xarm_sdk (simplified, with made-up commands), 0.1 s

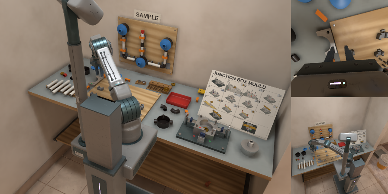R 502 471 944, -1 -9 -100, -12 -99 9, 32. Base. Camera -770 -467 1868, 74 33 -58, 43 -90 4
arm.set_servo_cartesian([502.1, 471.0, 943.6, 174.8, -0.1, -7.1])
arm.set_gripper_position(250)
base.move(0.0, 0.0, 0.0)

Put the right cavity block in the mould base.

arm.set_servo_cartesian([506.8, 500.6, 929.4, 174.8, 0.0, -0.4])
base.move(0.1, 0.0, 0.0)
